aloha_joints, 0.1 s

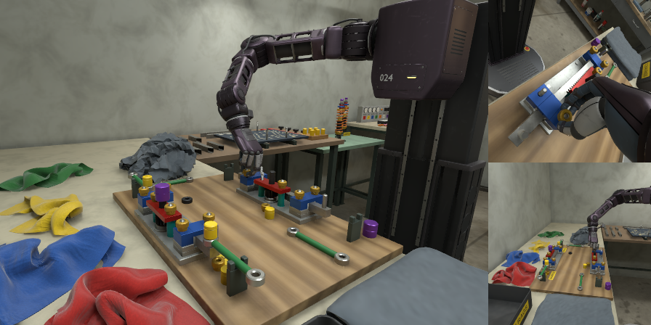R joints 87 63 -120 103 109 -48 -74, 389 -245 88, 4 -20 -98, -17 96 -21, 15, tips 12 23 104, 20 51 105, 5 51 105, -8 34 53, -18 33 48. Torso joints 736. Base. Camera 873 404 319, -57 -78 -25, -81 58 3
[1.522, 1.106, -2.101, 1.800, 1.894, -0.833, -1.298, 0.18, 0.012, 0.023, 0.104, 0.020, 0.051, 0.105, 0.005, 0.051, 0.105, -0.008, 0.034, 0.053, -0.018, 0.033, 0.048, 0.736, 0.000, 0.000, 0.000]

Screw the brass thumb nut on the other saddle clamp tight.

[1.543, 1.183, -2.145, 1.910, 1.634, -0.631, -0.638, 0.00, 0.014, 0.038, 0.100, 0.019, 0.043, 0.102, 0.005, 0.044, 0.102, -0.008, 0.034, 0.051, -0.017, 0.033, 0.046, 0.736, 0.000, 0.000, 0.000]
